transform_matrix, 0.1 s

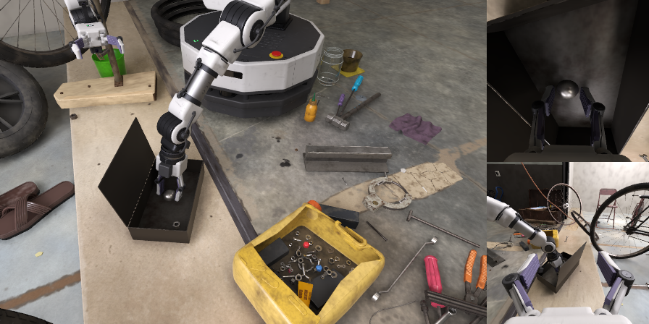R 551 -226 354, 63 78 -7, 78 -62 7, 96. L 677 -2 20, 21 -10 -97, -5 99 -11, 47. Camera 1151 399 713, -68 -25 -69, -36 93 2
right matrix: -0.013 0.780 0.626 0.551 0.100 -0.622 0.777 -0.226 0.995 0.073 -0.070 0.354; gripper: 0.096
left matrix: -0.976 -0.052 0.212 0.677 -0.075 0.992 -0.101 -0.002 -0.205 -0.114 -0.972 0.020; gripper: 0.047

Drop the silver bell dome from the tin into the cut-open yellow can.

right matrix: -0.013 0.779 0.626 0.552 0.101 -0.622 0.776 -0.227 0.995 0.074 -0.071 0.354
left matrix: -0.976 -0.048 0.213 0.676 -0.072 0.992 -0.108 -0.002 -0.206 -0.120 -0.971 0.014; gripper: 0.046
